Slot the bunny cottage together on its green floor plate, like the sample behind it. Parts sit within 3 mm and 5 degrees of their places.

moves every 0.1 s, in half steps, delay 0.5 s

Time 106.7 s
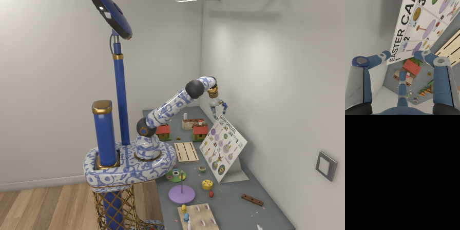C523 R572665644528594520404528504059t500462646i532519647m468519646e522594558

R512498420504536506500
R510498419504538506500
R510498419505540504500
R512498420505538504500e473490473
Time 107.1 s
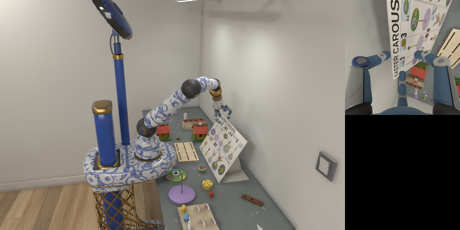C523 R576665626530594516408523532059t500462646i532519647m468519646e517590547

R512498420504538506500e476494474
R512500418502538505500e477494479
R512500420503538503500e478494481
R512498420503538503500
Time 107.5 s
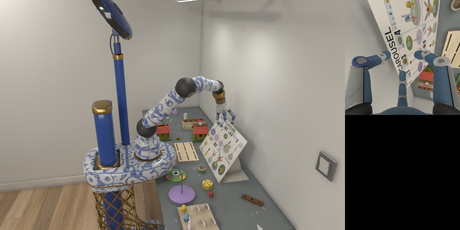C523 R578665609530595511420518557059t500462646i532519647m468519646e509587540

R514498419504538506500
R515500421504538506500
R515500421504540506500
R516498424503538503500
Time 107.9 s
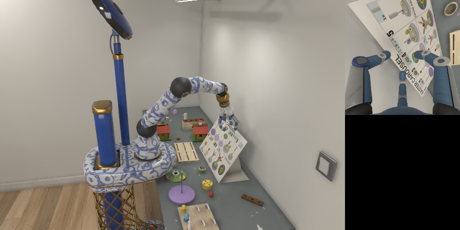C523 R581664591529595506439514578059t500462646i532519647m468519646e504585535

R518500425502538505500
R520504426504538506500e509514484
R521508428504538506500e513518482
R520526430504536506500
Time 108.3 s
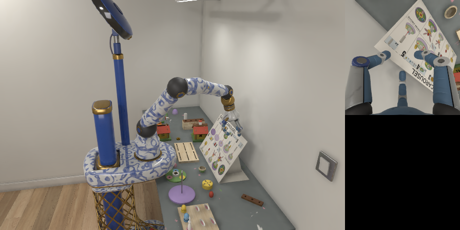C523 R584664574527596501463509593059t500462646i532519647m468519646e500584531

R520552435504534506500
R521574439504532506500
R520588441504532506500
R519594443505530509500
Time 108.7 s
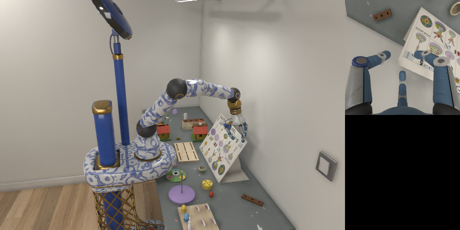C523 R588665558522597497491505599059t500462646i532519647m468519646e500586529

R521594444505530509500e542564475
R523596444505530509500
R522596446506530507500
R523596449505530509500
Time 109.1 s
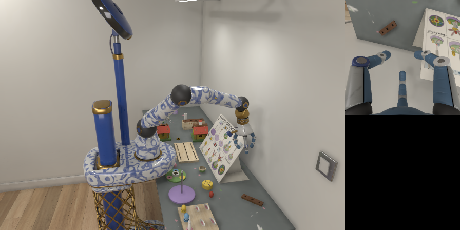C523 R592675544516599495516502599059t500462646i532519647m468519646e506592525

R524594451505528509500
R520590461504524506500
R512582473502516505500
R506562485501508503500
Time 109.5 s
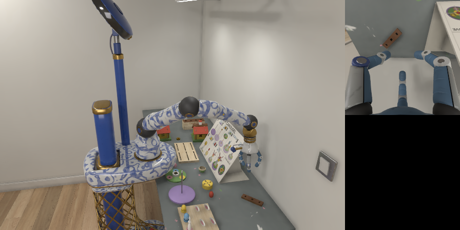C523 R596695531508600496538500593059t500462646i532519647m468519646e515606520

R504540495e506530496
R501520498e501516494
hold
hold
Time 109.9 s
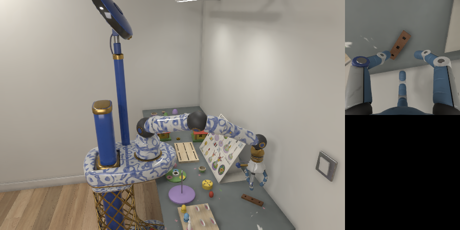C523 R601716521501600500556500583059t500462646i532519647m468519646e524623518

R501498503
hold
hold
hold
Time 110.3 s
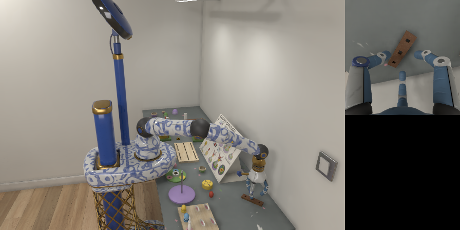C523 R602726519500600500559500581059t500462646i532519647m468519646e527631518

R497506501
R497514503
R497524503
R497530503
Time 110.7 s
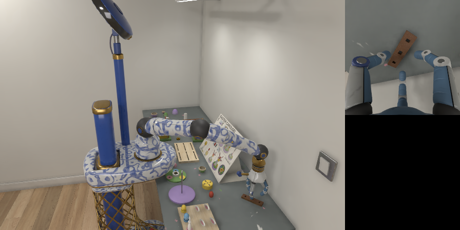C523 R602726520500600500559500581059t500462646i532519647m468519646e527631518

R499526502
R500518500
R500510500
hold
hold
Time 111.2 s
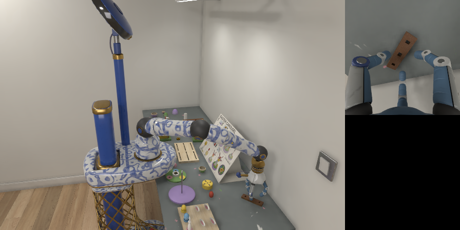C523 R601729520500600500559500581059t500462646i532519647m468519646e527632518

hold
hold
R500502500
R500506500
